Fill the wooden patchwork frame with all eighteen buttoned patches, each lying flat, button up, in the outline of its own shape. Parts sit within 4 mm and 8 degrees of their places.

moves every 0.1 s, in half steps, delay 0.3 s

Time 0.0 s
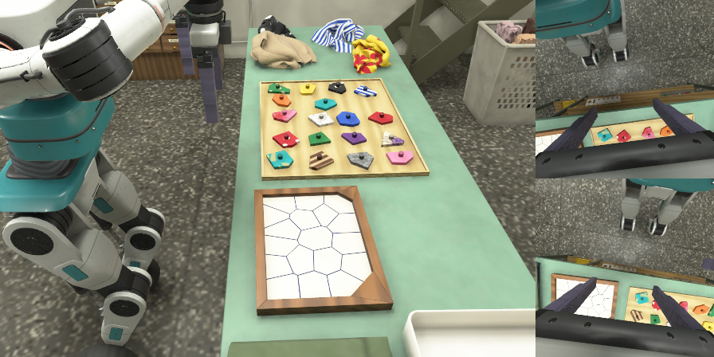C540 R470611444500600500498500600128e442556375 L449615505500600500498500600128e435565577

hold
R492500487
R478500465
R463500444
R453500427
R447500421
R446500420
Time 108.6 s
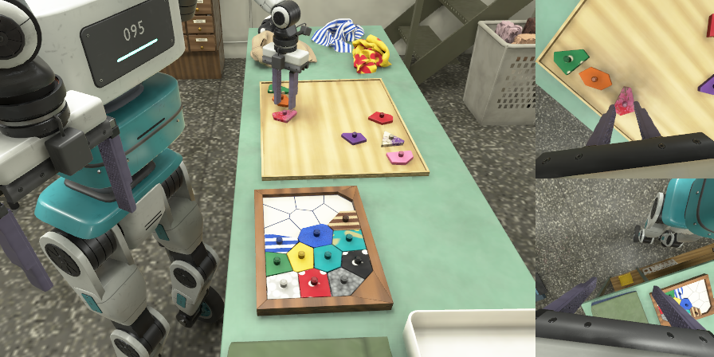C540 R442599337500600500546500589128e380557303 L510661529500600500580500440042e455556562

L500524500500500500500
L499514502
hold
hold
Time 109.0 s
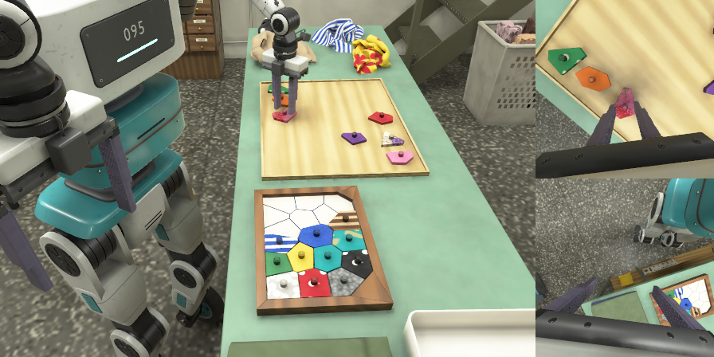C540 R442599337500600500546500589128e380557303 L510668529500600500580500440030e458557562

L501500498500500500470
hold
L500500500
hold
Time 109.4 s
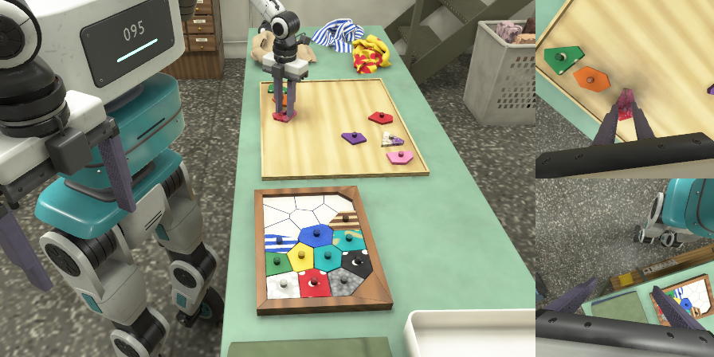C540 R442599337500600500546500589128e380557303 L510668529500600500580500440020e459557562

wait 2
L501470496500498500500e482500502
L502442487500492500500e469498503
L504436452500470500500
L508448414500446500500
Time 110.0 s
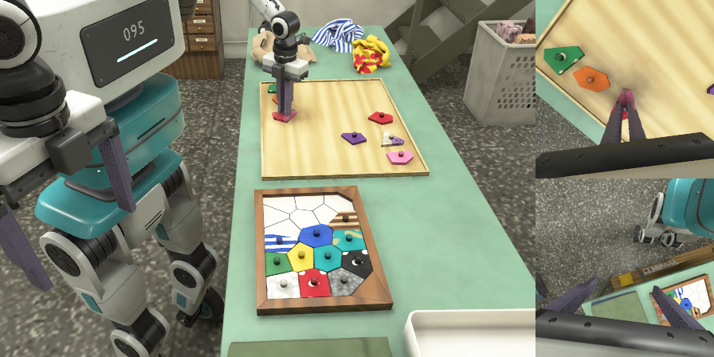C540 R442599337500600500546500589128e380557303 L510666529500600500581500441013e457557562

L510470389500432500500
L509490380499426502500
L507498376499424502500
L506500378500422500500
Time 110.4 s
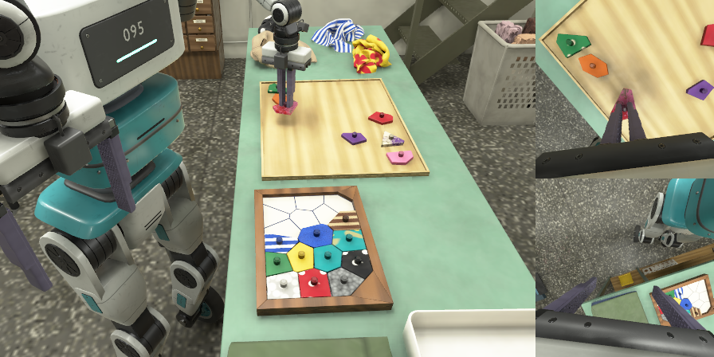C540 R442599337500600500546500589128e380557303 L512655512501600500596499472013e462559562

L503500379498422499500
L498500378498422499500
L498500378499422502500e611536418
L496500378499422502500
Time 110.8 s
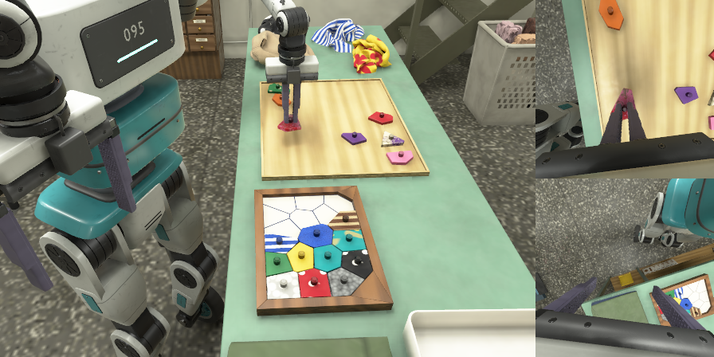C540 R442599337500600500546500589128e380557303 L513655485500600501596500529013e487569553

L493500379498424499500
L488500378498424499500
L488500378498422499500
L487500377497422501500
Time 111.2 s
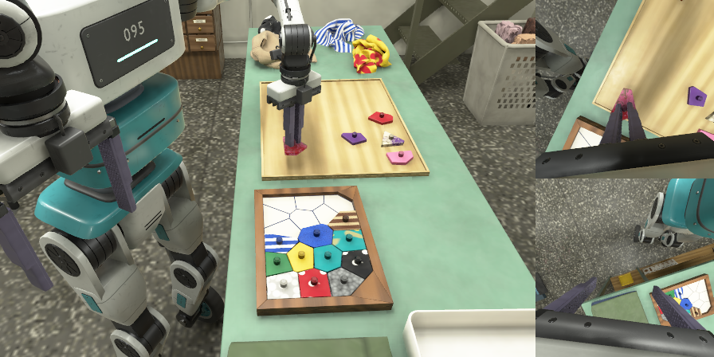C540 R442599337500600500546500589128e380557303 L512655459500600501564499577013e510577533

L484500378497424501500e539524379
L482504381498424499500e527522375
L481514383498426499500e513526381
L479526392498432499500
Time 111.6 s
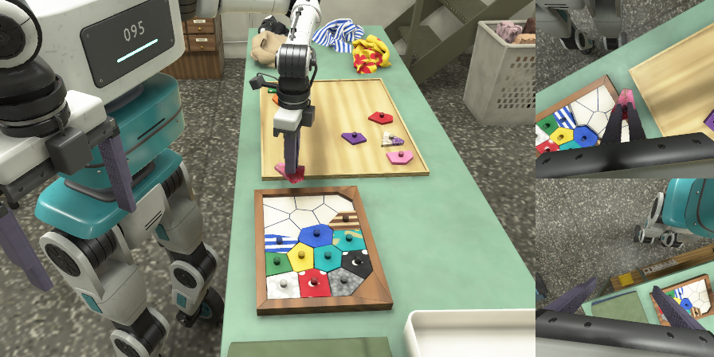C540 R442599337500600500546500589128e380557303 L510655432499600501512499599013e523583506

L486536428498454499500
L493542464496476499500
L498530489
hold
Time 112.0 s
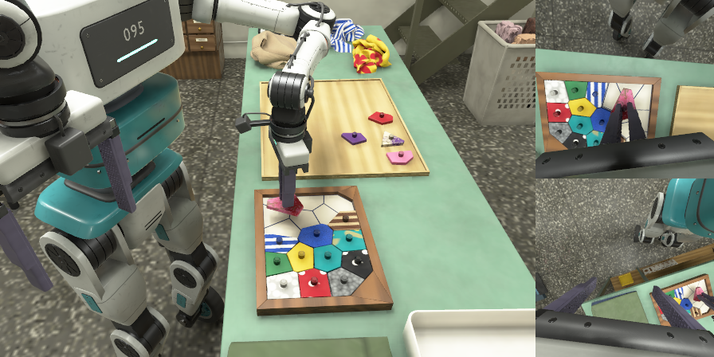C540 R442599337500600500546500589128e380557303 L506659411500600502468498595013e524590482

L502500501500500500500
hold
hold
L500500500
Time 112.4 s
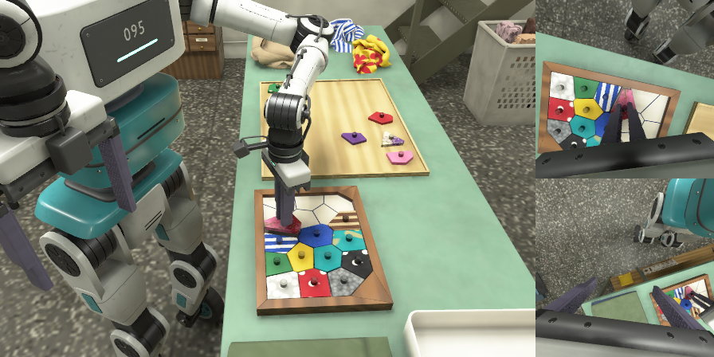C540 R442599337500600500546500589128e380557303 L506664409500600500461500592013e523592482

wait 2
L500508500
L501514498
L499516497
L498514496
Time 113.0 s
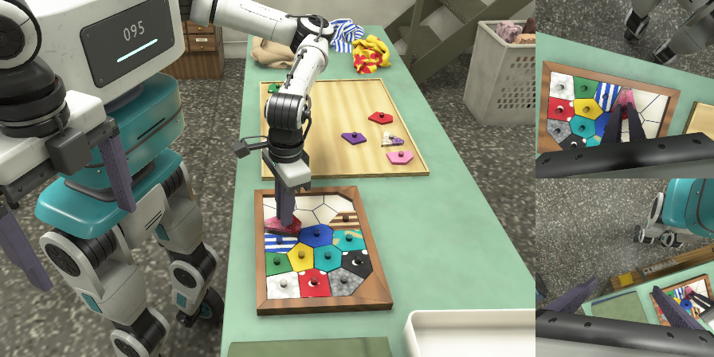C540 R442599337500600500546500589128e380557303 L506664409500600500461500592013e523592482

L498508496
hold
hold
hold
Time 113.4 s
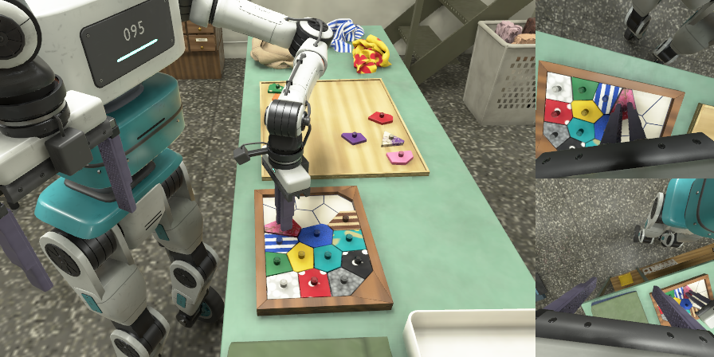C540 R442599337500600500546500589128e380557303 L505667408500600500461500592013e522594481

L500500500500500500519
hold
hold
hold
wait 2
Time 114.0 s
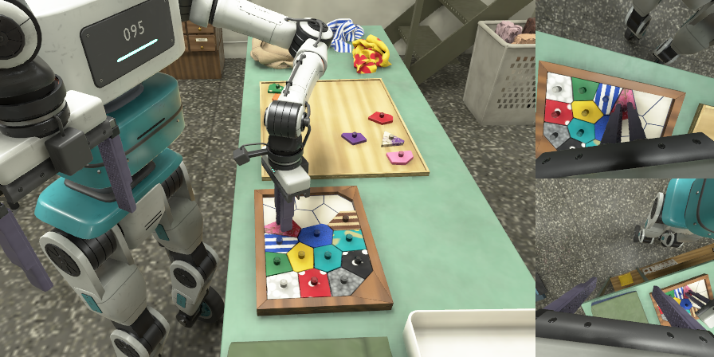C540 R442599337500600500546500589128e380557303 L505667408500600500461500592032e522594481

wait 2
L503474507
L503450521500500500510
L510452560
L515468599e503472602
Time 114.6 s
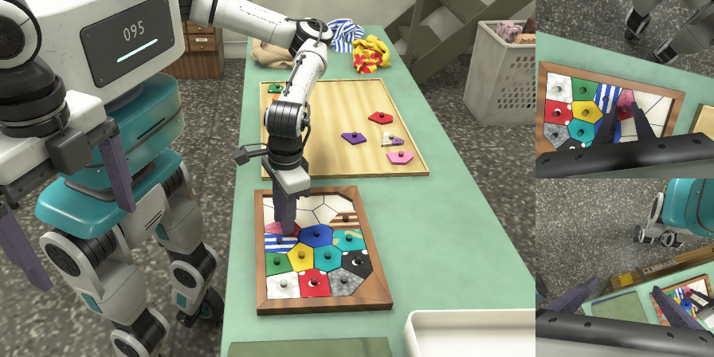C540 R442599337500600500546500589128e380557303 L506665409500600500461500592032e523593482

L516484622e492472623
L517496625e478474628
L514502625
L513502627
